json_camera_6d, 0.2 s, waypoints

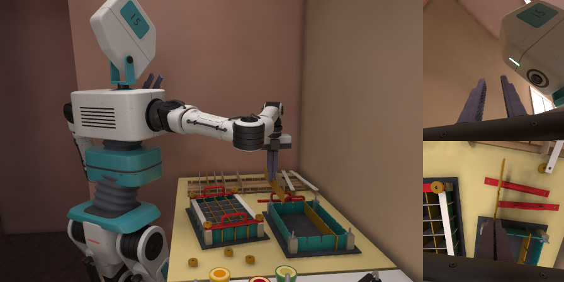R 229 141 1216, 3 98 22, 100 -4 6, 2. L -230 -261 1327, 48 -65 -59, -77 2 -64, 30. Base. Camera 1347, -3 -98 -21
{"right": {"position": [0.229, 0.141, 1.216], "rotation": [-0.069, -0.218, 0.974, 0.997, -0.040, 0.062], "gripper": 0.002}, "left": {"position": [-0.230, -0.261, 1.327], "rotation": [-0.429, -0.762, 0.486, -0.765, 0.020, -0.644], "gripper": 0.030}, "base": [0.000, 0.000, 0.000]}

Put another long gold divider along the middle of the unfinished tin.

{"right": {"position": [0.253, 0.151, 1.170], "rotation": [-0.068, -0.210, 0.975, 0.997, -0.042, 0.061], "gripper": 0.000}, "left": {"position": [-0.230, -0.261, 1.327], "rotation": [-0.429, -0.761, 0.486, -0.765, 0.020, -0.644], "gripper": 0.030}, "base": [0.000, 0.000, 0.000]}
